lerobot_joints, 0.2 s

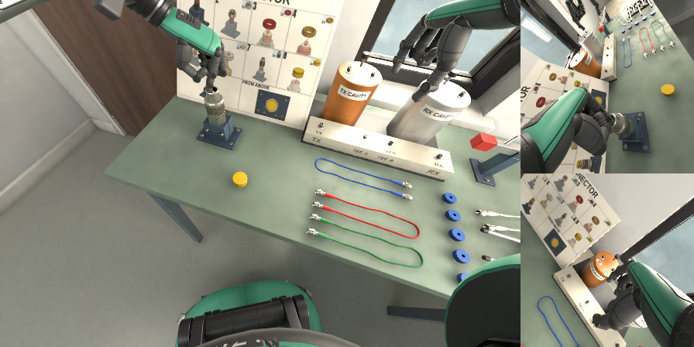R joints 158 94 -119 130 79 -83 42, 455 -336 228, 1 1 -100, 100 -9 1, 45, tips 15 6 124, 15 87 125, 6 44 74, -10 40 66, -22 39 59. L joints 104 26 -83 70 117 -74 -54, 584 15 152, -1 -1 -100, 9 100 -1, 0, tips 21 -44 80, 18 -46 124, 6 -43 74, -10 -40 66, -22 -39 60. Torso joints 155. Base. Camera 182 -15 419, 52 -13 -84, -17 -98 4
{"right_j1.pos": 158.3, "right_j2.pos": 93.6, "right_j3.pos": -119.5, "right_j4.pos": 129.6, "right_j5.pos": 79.0, "right_j6.pos": -82.6, "right_j7.pos": 41.6, "right_grip.pos": 47, "right_thumb_x.pos": 14.8, "right_thumb_y.pos": 6.0, "right_thumb_z.pos": 124.0, "right_index_x.pos": 15.0, "right_index_y.pos": 87.3, "right_index_z.pos": 125.3, "right_middle_x.pos": 6.5, "right_middle_y.pos": 44.0, "right_middle_z.pos": 73.7, "right_ring_x.pos": -9.8, "right_ring_y.pos": 40.2, "right_ring_z.pos": 65.9, "right_little_x.pos": -21.6, "right_little_y.pos": 38.7, "right_little_z.pos": 59.2, "left_j1.pos": 104.2, "left_j2.pos": 26.0, "left_j3.pos": -82.5, "left_j4.pos": 69.8, "left_j5.pos": 117.4, "left_j6.pos": -74.3, "left_j7.pos": -53.5, "left_grip.pos": 0, "left_thumb_x.pos": 21.2, "left_thumb_y.pos": -44.0, "left_thumb_z.pos": 80.2, "left_index_x.pos": 17.6, "left_index_y.pos": -45.9, "left_index_z.pos": 123.8, "left_middle_x.pos": 6.2, "left_middle_y.pos": -43.5, "left_middle_z.pos": 74.5, "left_ring_x.pos": -9.7, "left_ring_y.pos": -40.5, "left_ring_z.pos": 66.5, "left_little_x.pos": -22.4, "left_little_y.pos": -38.7, "left_little_z.pos": 59.6, "t1.pos": 154.9, "forward.pos": 0.0, "left.pos": 0.0, "turn_left.pos": 0.0}

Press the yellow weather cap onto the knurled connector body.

{"right_j1.pos": 158.3, "right_j2.pos": 93.5, "right_j3.pos": -119.5, "right_j4.pos": 129.6, "right_j5.pos": 79.0, "right_j6.pos": -82.6, "right_j7.pos": 41.6, "right_grip.pos": 46, "right_thumb_x.pos": 15.1, "right_thumb_y.pos": 6.3, "right_thumb_z.pos": 123.8, "right_index_x.pos": 15.4, "right_index_y.pos": 87.7, "right_index_z.pos": 125.4, "right_middle_x.pos": 6.5, "right_middle_y.pos": 43.1, "right_middle_z.pos": 73.2, "right_ring_x.pos": -9.8, "right_ring_y.pos": 40.2, "right_ring_z.pos": 66.1, "right_little_x.pos": -21.0, "right_little_y.pos": 38.8, "right_little_z.pos": 58.6, "left_j1.pos": 104.2, "left_j2.pos": 26.0, "left_j3.pos": -82.6, "left_j4.pos": 69.7, "left_j5.pos": 117.4, "left_j6.pos": -74.3, "left_j7.pos": -53.6, "left_grip.pos": 0, "left_thumb_x.pos": 20.6, "left_thumb_y.pos": -44.3, "left_thumb_z.pos": 80.7, "left_index_x.pos": 17.2, "left_index_y.pos": -48.6, "left_index_z.pos": 124.3, "left_middle_x.pos": 6.2, "left_middle_y.pos": -43.2, "left_middle_z.pos": 74.5, "left_ring_x.pos": -9.7, "left_ring_y.pos": -40.2, "left_ring_z.pos": 66.6, "left_little_x.pos": -21.7, "left_little_y.pos": -38.9, "left_little_z.pos": 60.0, "t1.pos": 154.7, "forward.pos": 0.2, "left.pos": 0.0, "turn_left.pos": 0.0}
